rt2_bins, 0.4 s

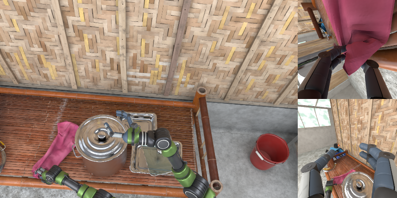R 448 495 774, 59 81 4, 81 -59 0, 60, tips 0 -39 145, 12 38 147, -12 38 146. L 443 1013 47, 40 78 -49, -46 -29 -84, 0, tips 0 7 145, 12 -5 147, -12 -4 147. Camera -176 384 1783, 60 -3 -80, 4 -100 7

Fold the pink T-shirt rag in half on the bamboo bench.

0 128 128 128 128 128 128 133 128 128 128 128 128 128 128 128 128 154 126 158 135 120 122 255 128 128 128 128 128 128 128 128 128
